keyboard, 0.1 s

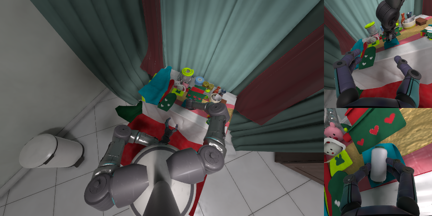R 236 766 466, 26 78 57, 64 30 -70, 22, tips 0 -15 96, 8 18 97, -8 17 97. L 70 656 245, 41 19 89, 76 47 -45, 57, tips 0 34 96, 8 -34 96, -8 -34 97. Camera 822, 0 88 47, 100 0 0

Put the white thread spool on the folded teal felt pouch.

R> a3 f6 w2 k3 l2 x15 L> x1
